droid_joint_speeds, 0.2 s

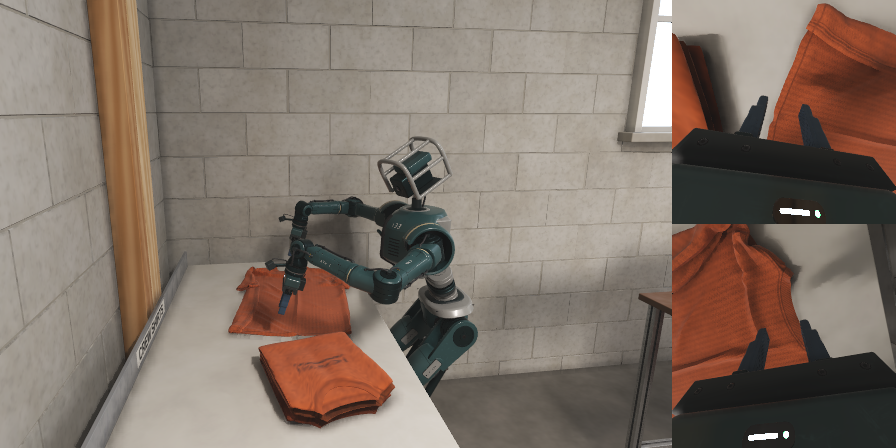R joints 91 69 -84 104 81 -84 45, 493 -362 901, 28 -4 -96, -17 -99 -1, 44. L joints 79 51 -68 95 72 -89 38, 554 269 903, 32 -2 -95, -6 -100 0, 44. Torso joints 290. Base. Camera 587 1728 1527, -14 -96 -23, -99 14 0

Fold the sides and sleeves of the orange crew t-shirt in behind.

[0.09, -0.57, -0.15, -0.33, -0.10, 0.09, 0.18, 0.60, 0.02, -0.29, -0.03, -0.42, -0.13, 0.12, -0.13, 0.60, -0.007, 0.000, 0.000, 0.00]
